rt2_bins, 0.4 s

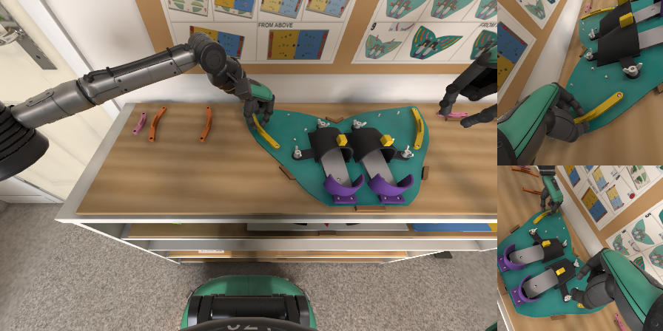R 416 -349 183, -1 0 -100, 85 52 -1, 8, tips 15 30 124, 15 63 126, 6 44 74, -10 40 66, -21 39 59. L 552 -28 35, -5 -2 -100, -50 87 1, 4, tips 15 -33 124, 16 -60 125, 7 -45 63, -10 -42 56, -22 -42 51. Base. Head 0 43. Camera 174 0 383, 57 0 -82, 0 -100 0

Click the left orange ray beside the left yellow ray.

0 128 128 128 128 128 128 233 128 128 128 128 128 128 128 128 128 128 128 128 128 128 128 128 128 131 128 128 128 233 128 128 128 128 128 128 128 129 134 128 131 132 128 129 131 128 128 128 128 128
